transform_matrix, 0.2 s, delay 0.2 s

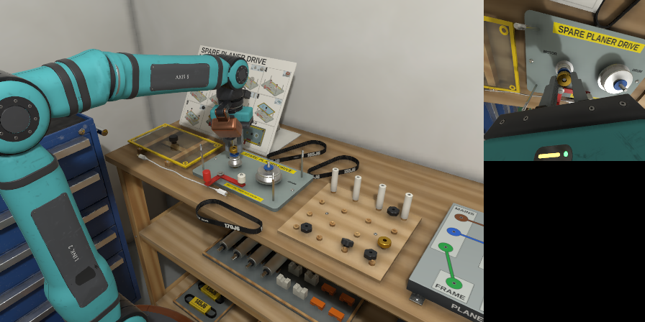R 542 -97 80, 0 0 -100, 21 -98 0, 25. Camera -297 -589 612, 75 42 -51, 46 -89 -5
matrix: 0.977 0.214 0.001 0.542 0.214 -0.977 -0.001 -0.097 0.001 0.002 -1.000 0.080; gripper: 0.025

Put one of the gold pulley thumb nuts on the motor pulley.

matrix: 0.993 0.116 0.000 0.542 0.116 -0.993 -0.001 -0.097 0.000 0.001 -1.000 0.078; gripper: 0.001
